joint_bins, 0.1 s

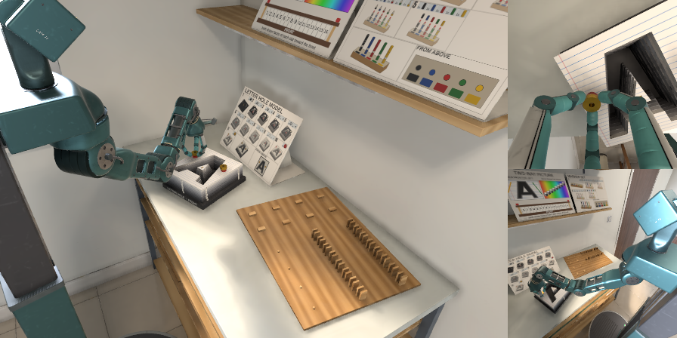R joints -34 46 76 9 -83 168, 553 335 950, 0 0 -100, -68 -73 0, 25, tips 0 -21 152, 17 10 152, -19 11 152. Torso joints 645. Base. Camera -88 -800 1713, 54 64 -55, 77 -64 1

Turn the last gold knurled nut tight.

128 128 128 128 128 128 46 128 128 128 129 128 129 127 128 128 128 128 128 128
